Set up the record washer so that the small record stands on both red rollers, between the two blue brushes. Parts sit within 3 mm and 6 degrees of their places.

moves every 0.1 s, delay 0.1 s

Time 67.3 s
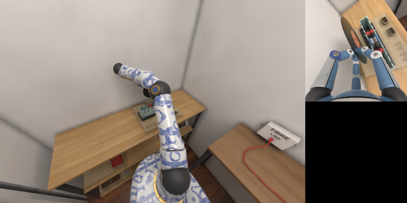C543 R489614417561570536472562427000t500495645i507504646m495503645e510569340

R515499473
R510502482
R505503492
hold
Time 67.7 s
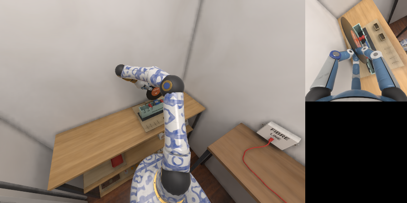C543 R495612405562570536472562427000t500495645i507504646m495503645e519559332

hold
hold
R501502501
R502506501499500499500
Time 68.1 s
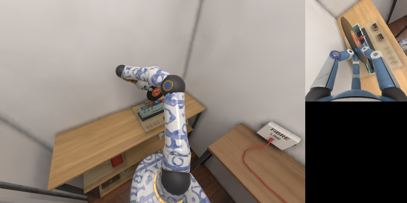C543 R496612405562570535472561426000t500495645i507504646m495503645e520559332

R502510502
R502512502499500499500
R501514501
R501516500e503506506
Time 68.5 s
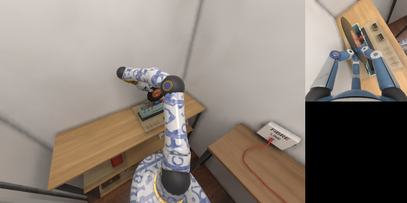C543 R496616405563570534472561426000t500495645i507504646m495503645e520560333

R500517500
R500516500
R500514499
R500513499
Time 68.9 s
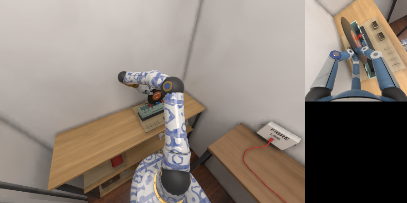C543 R497623405563570534473561425000t500495645i507504646m495503645e520563335

R500509501
R499505501499500500500
hold
hold
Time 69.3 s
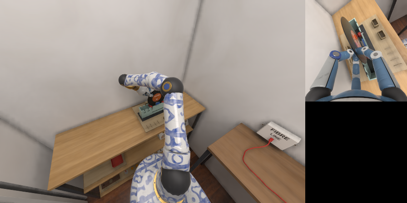C543 R497627405563570534473560425000t500495645i507504646m495503645e520564337

hold
Rt500516490i478487484m521488484
Rt500501500i499500500m501500500
Rt500499500i501500500m499500500
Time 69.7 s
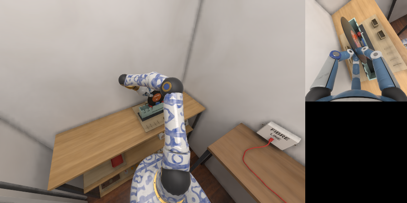C543 R496627405563570533473560425000t500494645i507504646m495503645e520564337

Rt500499500i501501500m499501500
Rt500499499i501500499m499501499
Rt500498499i501501499m499501499
Rt500491500i507504499m492505500
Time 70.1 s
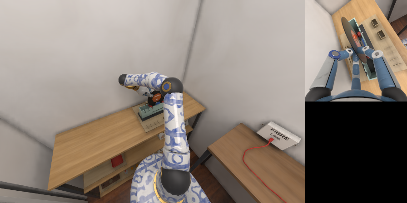C543 R496627405563570533473560425003t500492646i510506647m492504646e520564337

Rt500488501i511506500m489507501
Ri509505500
Rt500494501i505502501
hold
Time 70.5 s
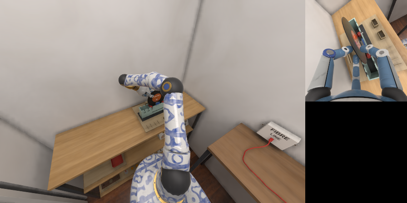C543 R497627405563570533473560425023t500481646i518511646m484509646e520564337

hold
Rt500499500i499500500
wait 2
R498497498t500494500i504503500m495503500
R494493496i505503500
R489488493m495503500
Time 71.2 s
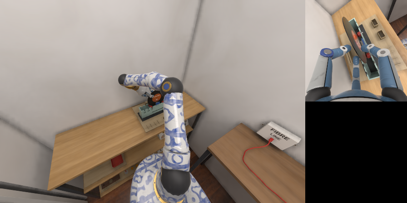C543 R496627405563570533473560425032t500475646i520512647m479512647e520564337

R486484489i502501500m498501500
R486483482t500494500i506503500m494503500
R488483475t500489500i510505500m490506500
R491485468t500486500i513507500m487507500e496480480
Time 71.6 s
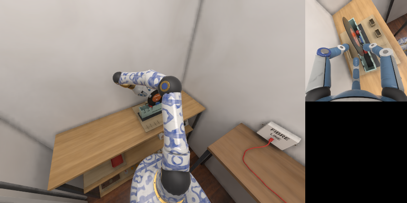C543 R490620399563570534473560425044t500470646i526515647m474515647e517561334

R492487464m490506500
R493488464t500494500
R495489467
R496492475
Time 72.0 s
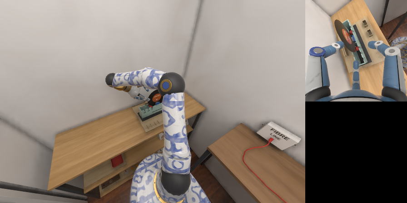C543 R487615385563570534473561425069t500457646i537521647m463521647e517553325

R497495484
R499498493
hold
hold
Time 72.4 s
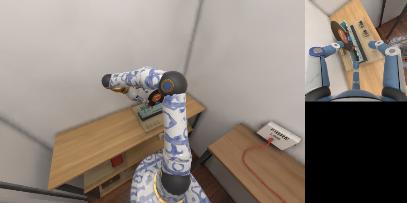C543 R486613379563570534473560425070t500457646i537521647m463521647e517549321

R500500500
hold
hold
hold
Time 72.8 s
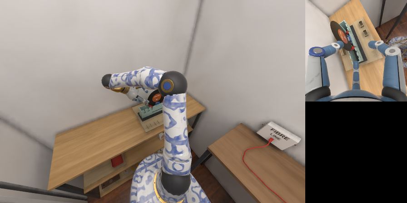C543 R486613378563570533473560425070t500457646i537521647m463521647e517549321

hold
hold
hold
hold
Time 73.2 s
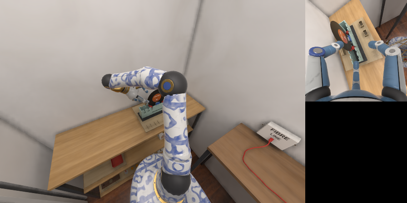C543 R486613378563570533473560425070t500457646i537521647m463521647e517549321

done
